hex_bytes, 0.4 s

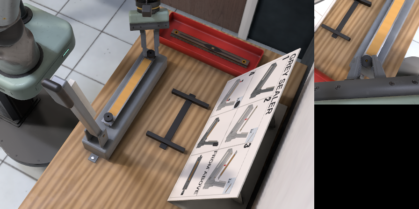R -16 1004 741, 5 83 -55, -100 0 -8, 23. Camera 1097, 0 87 49, 100 0 0

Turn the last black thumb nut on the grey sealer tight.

8047F38035E97FBB16FFF
